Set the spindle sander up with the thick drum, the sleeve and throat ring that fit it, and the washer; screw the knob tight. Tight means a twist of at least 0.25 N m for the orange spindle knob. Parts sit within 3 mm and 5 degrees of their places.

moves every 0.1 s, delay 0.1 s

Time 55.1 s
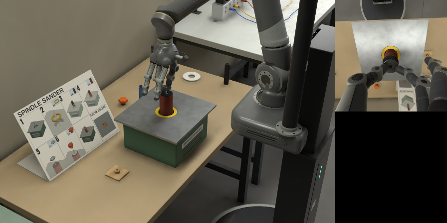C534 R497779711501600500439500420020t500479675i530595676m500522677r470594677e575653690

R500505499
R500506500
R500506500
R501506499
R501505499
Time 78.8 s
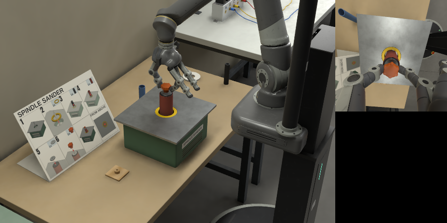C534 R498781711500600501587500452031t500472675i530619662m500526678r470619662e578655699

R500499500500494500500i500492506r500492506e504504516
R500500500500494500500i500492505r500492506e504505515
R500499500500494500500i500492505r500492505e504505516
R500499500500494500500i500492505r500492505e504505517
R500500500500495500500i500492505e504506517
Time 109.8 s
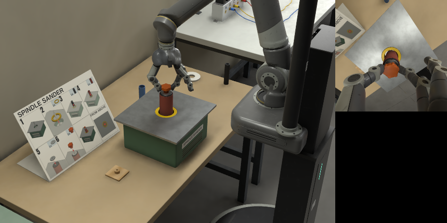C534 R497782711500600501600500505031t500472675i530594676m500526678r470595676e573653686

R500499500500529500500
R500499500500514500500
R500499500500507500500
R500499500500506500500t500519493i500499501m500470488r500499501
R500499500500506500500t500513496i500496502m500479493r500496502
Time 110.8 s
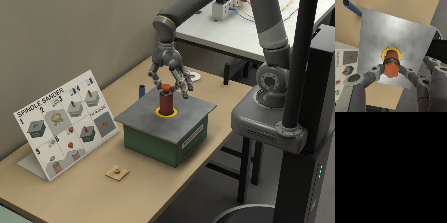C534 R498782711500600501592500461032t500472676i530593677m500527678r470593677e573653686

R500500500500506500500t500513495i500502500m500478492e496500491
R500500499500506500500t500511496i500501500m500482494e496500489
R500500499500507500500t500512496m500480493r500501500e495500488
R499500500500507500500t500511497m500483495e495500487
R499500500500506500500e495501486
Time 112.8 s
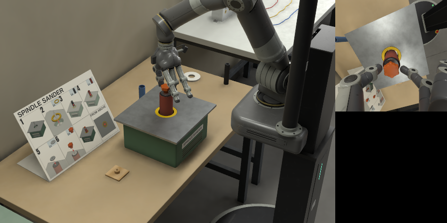C534 R497782711501600501554500416047t500464676i530621660m500535678r470623658e557661652

Rr500502499
Ri500505496
R500500500500498500500i500505496
R500500500500481500500i500503497
R501500500500460500500
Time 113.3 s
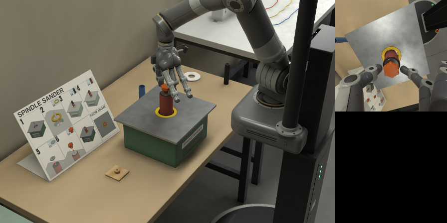C534 R497782711501600501563500423047t500464676i530624658m500535678r470625657e558660653

R501500501500450500500i500502498
R500500500500448500500t500502500i500502498m500498500
R499499500500449500500t500505500m500496500
R500499500500450500500m500496500
R500500500500467501500t500505500i500503497m500496500
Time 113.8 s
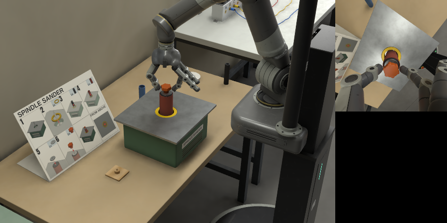C534 R497782711500600501600500501042t500467676i530621660m500532678r470625657e563656662

R500500500500488501500t500505500m500496500
R500500500500498500500t500505500m500496500
Rt500499500m500496500
R501500500500502500500t500503499m500495499
R501500500500516500500t500513496i500501499m500481494r500496503
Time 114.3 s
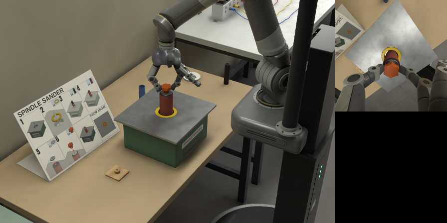C534 R498782711499600501598501521035t500470676i530621660m500528678r470625657e565655665

R500500500500535500500t500523492i500497503m500469487r500493506
R500500500500544500500t500525490i500493505m500466485r500493506
R500500500500545500500t500526490i500492506m500465484r500492506
R500500500500538500500i500492506r500492506
R500500500500530500500i500492505r500492506e489508481
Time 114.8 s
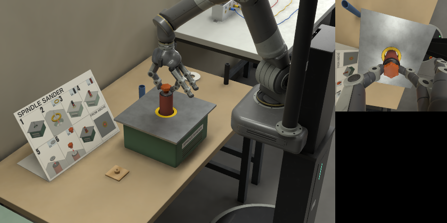C534 R498782711500600502589501454030t500472675i530613667m500526677r470615665e562657660

R500500500500526500500i500494504m500464484r500492505e485513473
R500500500500526500500r500492505e481518467
R500500500500526500500i500496502r500494504e479522465
R500500500500525500500i500497502r500493504e478525465
R500500500500517500500i500497502r500496502e484519476
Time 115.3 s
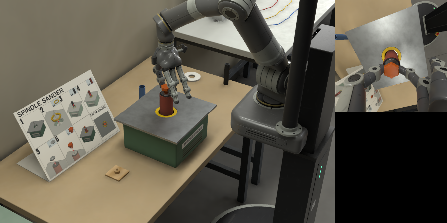C534 R498782711501600501551500414030t500473675i530604672m500526677r470603673e551668641

Ri500497501
R500500500500496500500i500499500r500498501e504495506
Ri500499500r500497501
Ri500497501
hold
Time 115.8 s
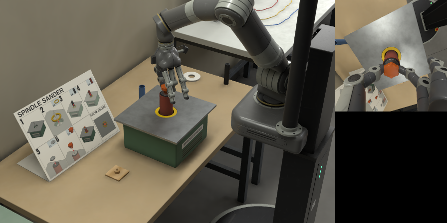C534 R498782711501600501551500414030t500473675i530600674m500526677r470598675e550668640

Ri500496502r500497501
Rt500513496i500499500m500481494r500499501
Rt500499500i500502499m500499500r500501500
Rt500498500m500501500
Rt500498500m500502500
Rt500497500m500503500
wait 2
Rt500498500i500512493r500512493
R500497500t500491500i500516490m500508500r500519488
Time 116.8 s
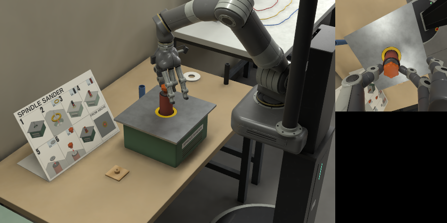C534 R498782711501600501551500414040t500468676i530600674m500531678r470598675e550668640

R501492500t500489500i500516489m500510500r500520487e502501496
R501486501i500513490m500509500r500515489e502502492
R500479500499500500500i500510493r500509493e502503490
R500472500r500504496e502505487
R500466500i500503497e502507484
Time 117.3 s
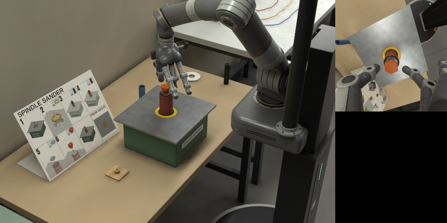C534 R498776711501600501551500414060t500458676i530621660m500541678r470622660e551669637

R500465500500500500500t500499500r500502498e499509484
R500468500i500501499e497508487
R500473500499500500500e501502495
R500479501
R501487501
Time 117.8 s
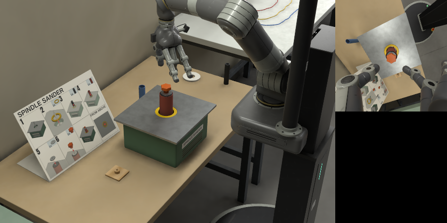C534 R497758711500600501551501414061t500457676i530625657m500541678r470625657e552672630

hold
hold
hold
hold
hold
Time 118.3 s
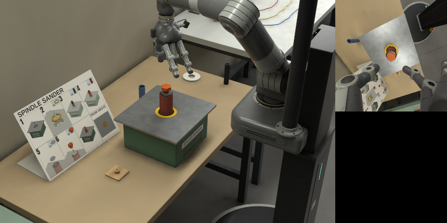C534 R498754711500600500551500414061t500457676i530624657m500541678r470625657e553671631

hold
hold
hold
hold
hold
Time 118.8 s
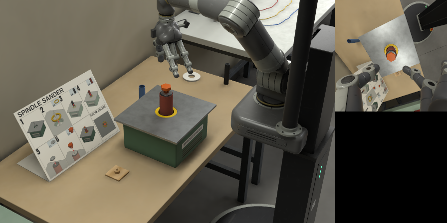C534 R498754711500600500551500414061t500457676i530624657m500541678r470625657e553671631

done
